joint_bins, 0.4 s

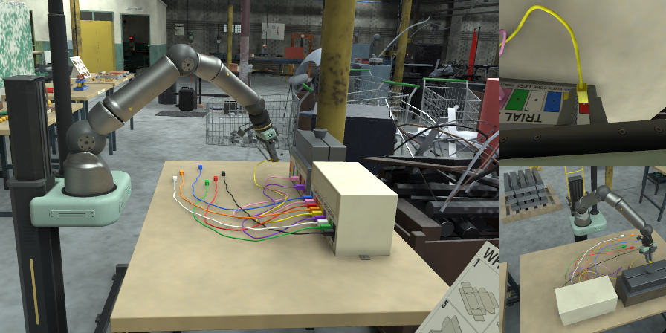R joints -14 46 21 80 -34 38 36, 667 303 98, 38 9 -92, -24 97 0, 14. Torso joints 536. Base. Camera 408 -1395 533, 9 96 -27, 100 -9 3

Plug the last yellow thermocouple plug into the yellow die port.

116 143 108 110 130 134 166 0 128 128 128 128
